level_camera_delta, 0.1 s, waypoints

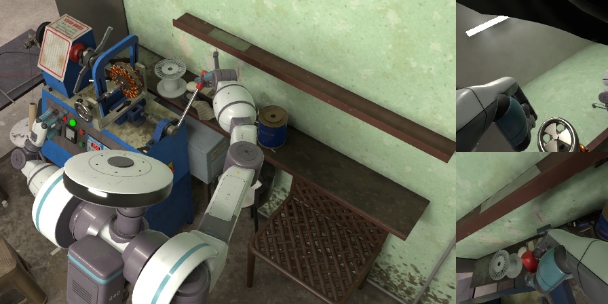R -116 1493 1637, -77 49 40, 64 55 54, 17, tips 22 42 152, 30 78 154, 5 80 154. L -637 1468 1428, 71 -19 68, 1 97 26, 0, tips 30 -54 100, 26 -60 154, 8 -54 93. Camera 1699, 0 77 64, 100 0 0

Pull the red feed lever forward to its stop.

R500498498500500500485t502518494i499486495m500491497 L500499499500500500500t500499500i500501500m500500500
